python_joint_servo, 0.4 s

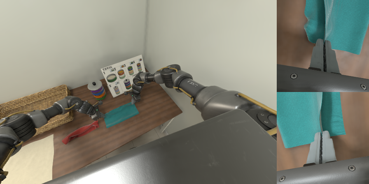R joints 66 12 -109 55 -50 8 36, 548 -115 52, -8 27 -96, 99 16 -3, 2. L joints 59 27 -95 73 -50 -5 47, 509 155 52, -1 -34 -94, -99 -13 6, 2. Torso joints 928. Base. Camera 119 -24 815, 56 -19 -81, -32 -95 0
right.servo_j([1.159, 0.214, -1.894, 0.963, -0.869, 0.141, 0.632])
right.gripper.move(0.002)
left.servo_j([1.022, 0.466, -1.650, 1.268, -0.874, -0.086, 0.828])
left.gripper.move(0.002)
torso.move(0.928)
base.move(0.000, 0.000, 0.000)

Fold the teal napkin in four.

right.servo_j([1.096, -0.046, -2.247, 0.367, -0.756, 0.705, 0.601])
right.gripper.move(0.003)
left.servo_j([1.035, 0.320, -1.705, 0.910, -0.918, 0.153, 0.682])
left.gripper.move(0.003)
